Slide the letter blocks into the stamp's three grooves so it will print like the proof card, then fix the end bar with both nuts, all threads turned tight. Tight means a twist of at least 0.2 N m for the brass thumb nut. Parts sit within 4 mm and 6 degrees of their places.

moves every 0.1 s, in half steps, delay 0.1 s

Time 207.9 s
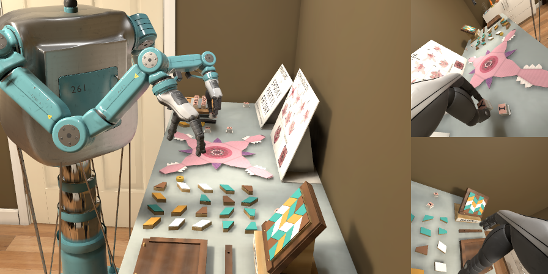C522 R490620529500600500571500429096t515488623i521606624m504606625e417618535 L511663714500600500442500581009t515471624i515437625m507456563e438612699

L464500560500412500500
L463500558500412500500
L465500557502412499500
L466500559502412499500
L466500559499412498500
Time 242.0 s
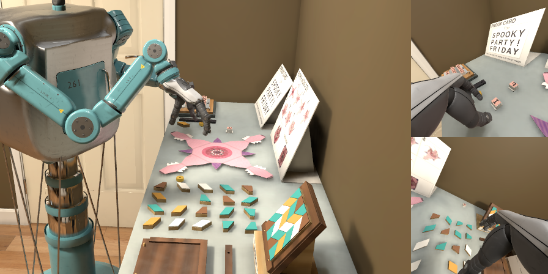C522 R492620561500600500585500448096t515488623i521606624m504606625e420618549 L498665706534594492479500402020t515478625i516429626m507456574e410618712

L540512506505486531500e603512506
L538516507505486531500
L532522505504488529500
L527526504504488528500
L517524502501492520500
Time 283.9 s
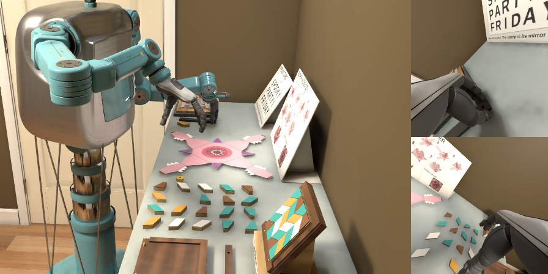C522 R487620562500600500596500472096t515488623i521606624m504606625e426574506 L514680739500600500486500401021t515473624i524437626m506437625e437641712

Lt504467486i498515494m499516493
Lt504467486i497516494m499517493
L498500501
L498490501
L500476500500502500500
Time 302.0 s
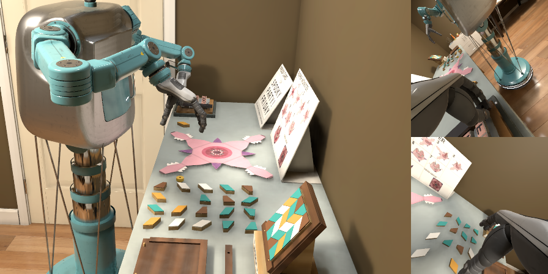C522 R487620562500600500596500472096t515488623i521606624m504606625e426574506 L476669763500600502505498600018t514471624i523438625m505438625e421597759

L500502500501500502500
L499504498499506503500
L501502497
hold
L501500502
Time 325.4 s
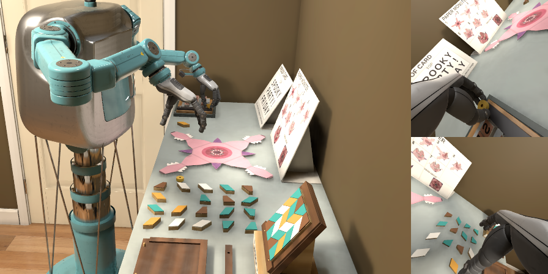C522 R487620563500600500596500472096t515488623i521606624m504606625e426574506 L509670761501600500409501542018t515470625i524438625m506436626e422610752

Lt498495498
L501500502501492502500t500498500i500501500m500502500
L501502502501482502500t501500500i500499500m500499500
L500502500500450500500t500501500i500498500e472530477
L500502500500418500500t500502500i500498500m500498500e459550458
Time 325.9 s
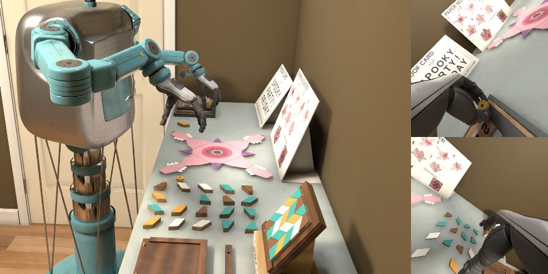C522 R487620562500600500596500472096t515488623i521606624m504606625e426574506 L510670762500600500403500526021t515472625i524437625m506435626e419612751

L500500500500400500500t500503500i500497500m500498500
L503498501500394500500t500504500i499495500m500495500e491570432
L503500501502390499500m500496499
L502500499502386499500t500498500i499500500m500501499
L500500500502384499500t500493500i500505500m500506499
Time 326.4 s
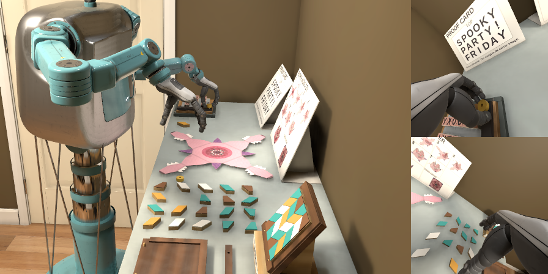C522 R487620563500600500596500472096t515488623i521606624m504606625e426574506 L510670762500600500424500435029t515475625i523432625m506431625e420631732

L500500500500384500500m500505500
L502500499501402502500t500499500i500505500m500505500
L504500498501428502500i500506500m500505500
Lt501495499i500501499m500501499
L499500498501506502500t502490498i500501499m500502498
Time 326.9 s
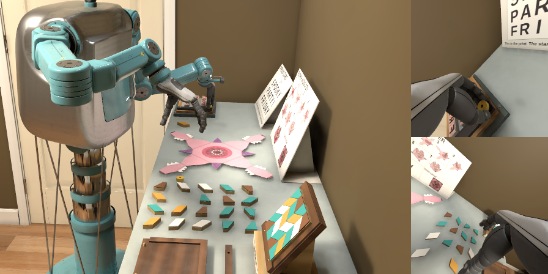C522 R487620563500600500596500472096t515488623i521606624m504606625e426574506 L510670762501600500488500401020t514472625i524438626m506437626e437638718

L497502499501550502500t502486496i499503498m500504497e452488533
L498502501501588502500t501488497
L498500501500610500500i499505499m500506498
L500500500498616501500
L500500500500616500500
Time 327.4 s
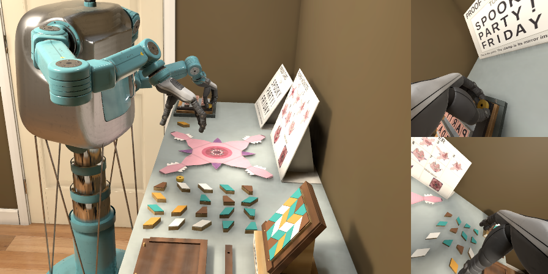C522 R487620562500600500596500472096t515488623i521606624m504606625e426574506 L510670761500600500423500436018t516469624i524437625m506436625e420631732

L500500500500616500500
L498500501497612499500
L498500501497604499500e520428567
L501500502499590498500t499494498i500503499m500503499
L503498501499564498500t500499500i500501500m500501500
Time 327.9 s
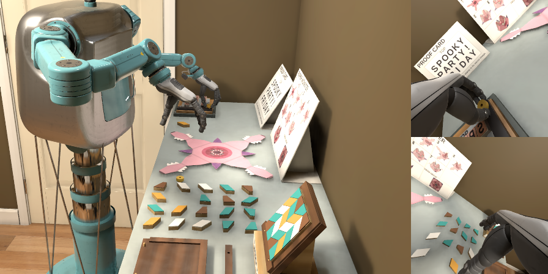C522 R487620562500600500596500472096t515488623i521606624m504606625e426574506 L509670761500600500404500526018t516470624i524438625m506436625e419612751

L503498501499530498500t500501500i500499500m500499500
L500500500500496500500t500501500i500498500m500498500
L500500500501462502500t500501500i500497500m500497500e478518485
L500502500499428503500t500502500i500497500m500497500e467542463
L502500499500406500500t500503500i500496500m500497500
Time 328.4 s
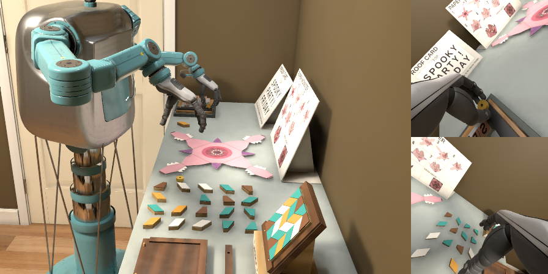C522 R487620563500600500596500472096t515488623i521606624m504606625e426574506 L509671761499600500400499504024t516473625i524434625m506433625e418615749

L502498499501394497500m500499500e484570432
L503498501501388497500m500499500
L501500502502384499500t499501500
L501500502503384501500t499495500i500504500m500503500
L500498500501384502500t499494500i500506500m500505500
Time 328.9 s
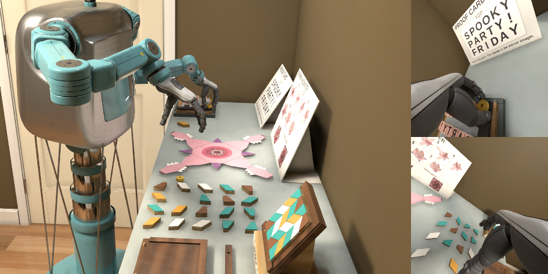C522 R487620562500600500596500472096t515488623i521606624m504606625e426574506 L510670762500600500436500423027t515474625i524432626m506432625e423634728

L502498499501392502500t500494500
L502500499503422501500t500500499i500506500m500505500
L502500499503458501500i499501500m500505500
L499500498501498502500t501494498i499502499m500501499
L499502498499532503500t502489498i499502499m500502499
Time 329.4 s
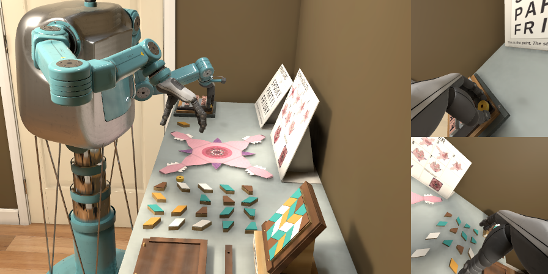C522 R487620563500600500596500472096t515488623i521606624m504606625e426574506 L510670762501600500486500401020t514472624i524437626m506437626e437638718

L498502501498570501500t502486497i499505498m500504497e434486547
L498500501500600500500i499506498
L498500501500612500500
L500500500500614500500t499489498m500504499
L500500500499616498500
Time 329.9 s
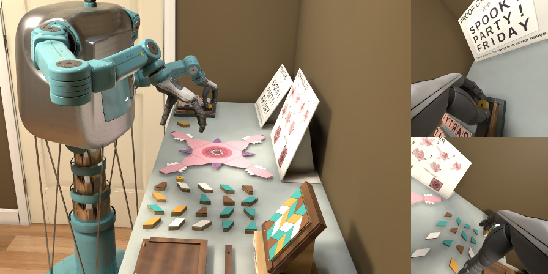C522 R487620563500600500596500472096t515488623i521606624m504606625e426574505 L510670761499600500417500444017t516470624i524437625m506437625e419629734

L500500500497614499500
L500500500497608499500
L501500502499600498500e531440554
L501500502499576498500
L501498502499550498500
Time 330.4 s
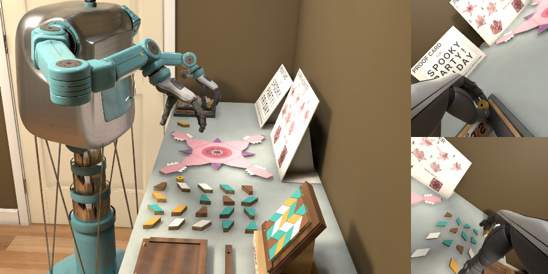C522 R487620562500600500596500472096t515488623i521606624m504606625e426574505 L509670761500600500405500532017t515470625i524437625m506436625e420612752

L503498501499526498500
hold
Lt499491497i499505499
Lt499490497
Lt499492498i499504499
L500500500500494500500t500496499i500502499m500502499
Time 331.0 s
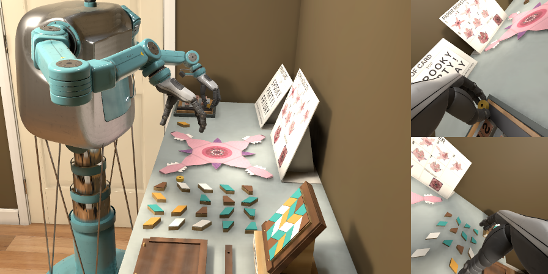C522 R487620563500600500596500472096t515488623i521606624m504606625e426574506 L510670762500600500409500542018t515470625i524437626m506437625e423611752

L500500500500484500500t500500501i500499500m500499500
L500502500501452502500t500501500e475536470
L500502500501418502500t500501500i500498500m500498500e467570438
L500502500500396500500t501502500i500498500m500497500
L500500500500386500500t501504500i500496500m500495500e494576417
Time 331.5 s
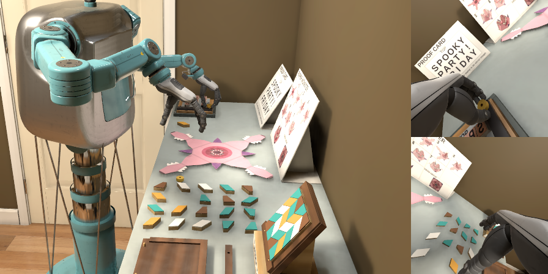C522 R487620563500600500596500472096t515488623i521606624m504606625e426574506 L510671762499600500400499490023t515472625i524435626m506434625e417622742

L503500501502384499500
L503500501502384499500t500497499i499502500m500502500
L500500500502386499500t500491499i500506500m500505500
L500500500501386502500t500492500i500506500m500505500
L502500499501404502500t500499500i500506500m500505500
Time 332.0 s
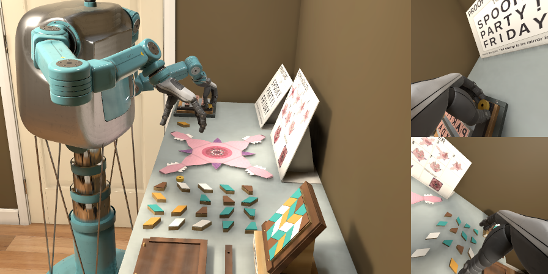C522 R487620562500600500596500472096t515488623i521606624m504606625e426574506 L510670762501600499458500409020t514471625i524436626m506435625e430638719

L502500499501430502500i499501500m500505500
L499500498501470502500i499500499m500505500
L499500498501510502500t502493499i499504499m500501499
L499500498501554502500t502489497i499507498m500502498
L500502500501590502500t501489497i499508498m500503498e419482560
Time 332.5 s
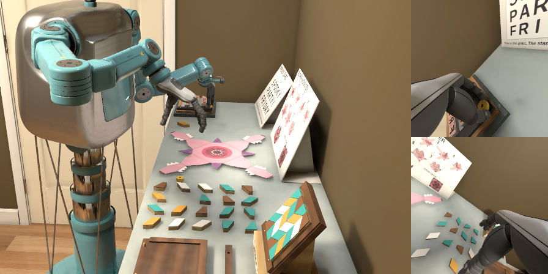C522 R487620563500600500596500472096t515488623i521606624m504606625e426574506 L510670762500600500471500404018t515471625i524437626m506437626e434639716

L500500500500610500500
L500500500500614500500t500489497i499508498m500504498
L499500498499614498500t500488497
L497500499497616499500t500487497i499508498m500505498
L498500501498614501500e492418591
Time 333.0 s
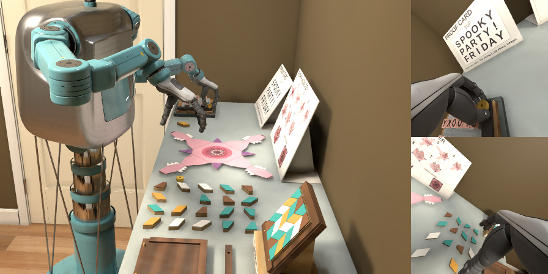C522 R487620563500600500596500472096t515488623i521606624m504606625e426574506 L510671761500600500403500475017t514470624i525438626m506437625e417625739

L498500501498610501500t500489497
L501498502499590498500t500495499i499504499m500502499
L501498502499558498500t500501500i499500500m499500500
L500498500499520498500t500501500i500499500m500499500
L500498500500486500500t500501500i500498500m500498500
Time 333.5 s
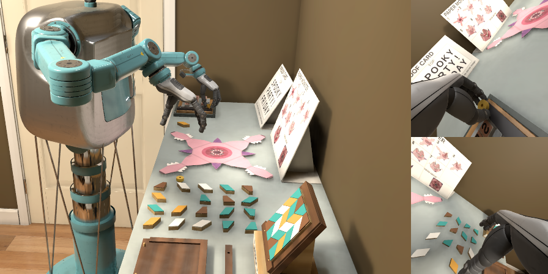C522 R487620562500600500596500472096t515488623i521606624m504606625e426574505 L510670762500600500408500539020t515472625i525437626m505437625e422614750

L500500500500450500500t500502500i500498500m501497500e475534470
L500502500498418501500t500503500i500497500m500496500e469556446
L500502500500396500500t500504499i499494499m500496500
L501498502502388499500t500502499i499496499e499570419
L502498499502386499500
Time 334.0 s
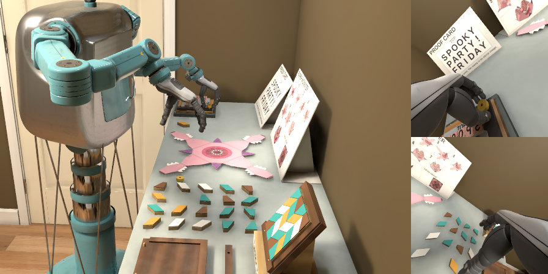C522 R487620563500600500596500472096t515488623i521606624m504606625e426574506 L510671762500600500406500467029t514475624i524431625m506431625e417627736

L502500499500384500500
L503500501500384500500t501496500i500505500m500505500
L502500499501386502500
L500500500503404501500i500505500m500505500
L500500500503436501500t500502500i500505500m500505500
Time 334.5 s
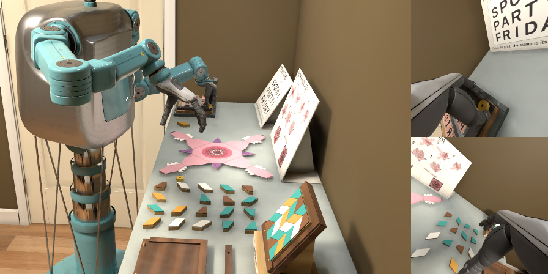C522 R487620562500600500596500472096t515488623i521606624m504606625e426574506 L510670762501600499476500403022t515473624i524436625m506436625e436640714

L500500500501474502500t500502500i500505500m500505500
L502500499499510503500i500505500m500505500
L499502498501548502500t501498500i500501499m500501499
L499502498501584502500t501494499i499502499m500502498e421486556
L499500498500606500500t501490498i499504498m500503498
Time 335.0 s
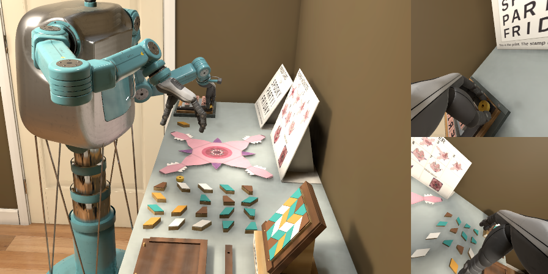C522 R487620562500600500596500472096t515488623i521606624m504606625e426574506 L510670762500600500457500410020t515473624i524438625m506439625e431639718

L499500498498614501500t501490498i499506498m500504498
L499500498498616501500t500491498i499507498
L499500498499616498500m500505498
L499500498499614498500e485420590
L497500499497610499500
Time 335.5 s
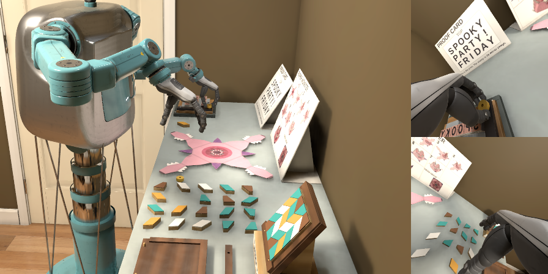C522 R487620563500600500596500472096t515488623i521606624m504606625e426574506 L510671762500600501400500491018t515471624i524438625m506440625e417622742

L498498501497594499500
L498498501499566498500
L500498500500536500500
L498498501500514500500
hold
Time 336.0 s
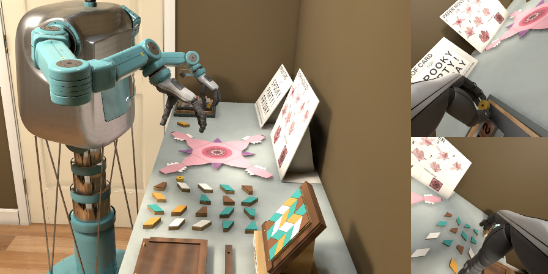C522 R487620562500600500596500472096t515488623i521606624m504606625e426574506 L510670762501600500409500542018t515472624i524438625m506440625e423614750

hold
L497500499501492502500t500493499i499505499m500503499
L497500499501478502500t500498500i500502500m500501500
L497500499498444501500t500501500i500499500m500499500e469540464
L497502499498408501500i500499500e464564438
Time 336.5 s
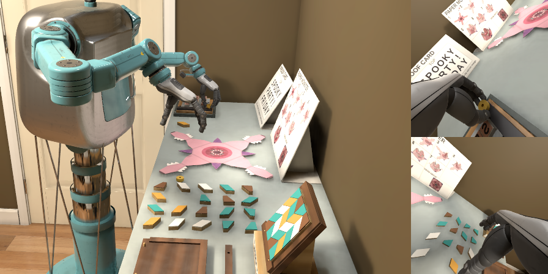C522 R487620563500600500596500472096t515488623i521606624m504606625e426574506 L510670762500600500403500524019t514472624i524437626m506438625e420617747

L497502499500388500500t501502500i500498500m500499500
L498500501502384499500t501502500i500497500m500499499e501574413
L499500503502382499500t500503500i500496500m500499499
L501498502502382499500t500497500i500502499m500501499
L502496499502382499500t500495500i500502499m500499500
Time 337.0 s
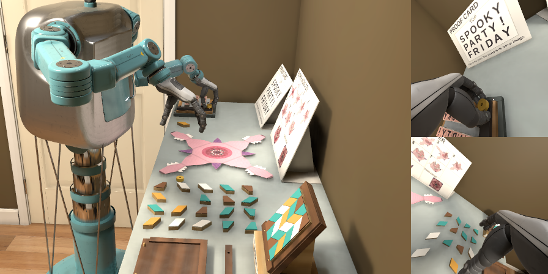C522 R487620563500600500596500472096t515488623i521606624m504606625e426574506 L509671762500600499429499430025t515474624i524434626m506435625e423636725

L502498499502388499500
L502498499503410501500t500495500
L500498500503440501500t501499500
L501498502503480501500t501495499i499502500m500502500
L501498502500522500500t502491497i499504499m500504498
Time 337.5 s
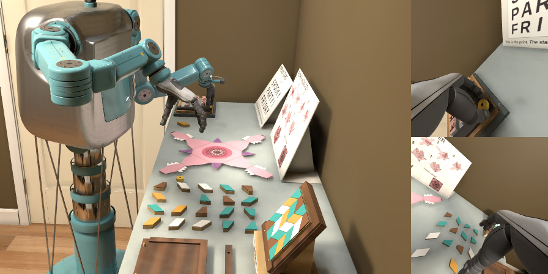C522 R487620562500600500596500472096t515488623i521606624m504606625e426574506 L510671761500600500486500401021t514471624i524435625m506435625e439640712

L501500502500566500500t502490497i499504499m500504498e439490542
L499500503500596500500i499506499m500504499
L498498501500610500500
L500500500499614498500t500491498
L499500498499616498500
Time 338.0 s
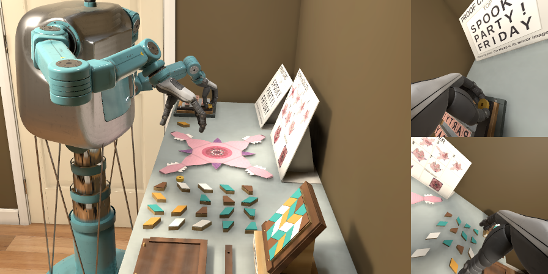C522 R487620563500600500596500472096t515488623i521606624m504606625e426574506 L510671762499600500418500443018t515469624i524435626m506437625e421633728

L499500498497614499500
L499500498498614501500e500422589
L500500500497608499500t500494498i500505498m500502499
L500498500497580499500t500498500i500501500m500501500
L499498498499546498500t501500500i500499500m500499500
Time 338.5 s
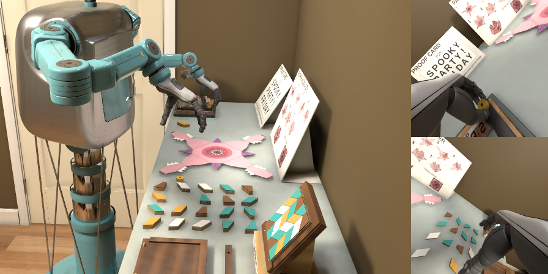C522 R487620563500600500596500472096t515488623i521606624m504606625e426574505 L510671762500600500406500533019t514470624i524436625m506436625e421616748

L499498498499506498500t501501500i500498500m500499500
L499500498500472500500t500501500i500498500m500498500
L499500498501436502500t500502500i500497500m500497500
L500500500501408502500t501503500i500497500m500496500e465542455
L500500500500392500500
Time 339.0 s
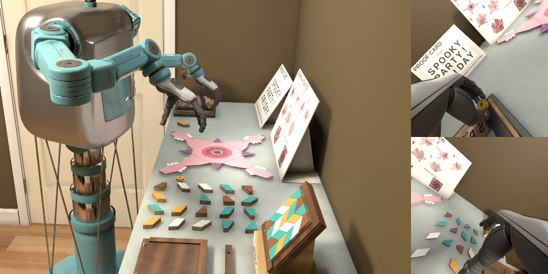C522 R487620563500600500596500472096t515488623i521606624m504606625e426574506 L509671761499600500400499499025t514473624i524432626m506432625e417620744

L503498501501386497500m500499500
L503498501502386499500t500501500
L503498501502384499500t500497500i500503500m500502500
L503500501502384499500t500495500i500505500m500504500
L502500499501388502500t500495500i500505500m500504500
